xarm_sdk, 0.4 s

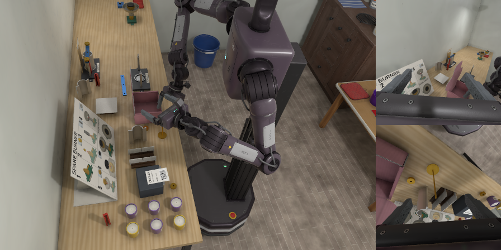R 364 -67 974, 26 37 -89, -72 69 7, 110. L 420 160 1267, 67 -71 -22, -72 -69 2, 110. Base. Camera 413 945 2105, -10 -63 -77, -99 5 9
right.set_servo_cartesian([364.1, -67.4, 974.3, 175.5, 26.3, -135.6])
right.set_gripper_position(850)
left.set_servo_cartesian([420.3, 159.9, 1266.5, 175.0, -77.5, -41.5])
left.set_gripper_position(850)
base.move(0.0, 0.0, 0.0)

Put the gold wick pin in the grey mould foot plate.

right.set_servo_cartesian([370.1, -68.9, 977.3, 179.7, 25.0, -132.1])
left.set_servo_cartesian([420.1, 159.6, 1266.9, 175.4, -77.6, -41.9])
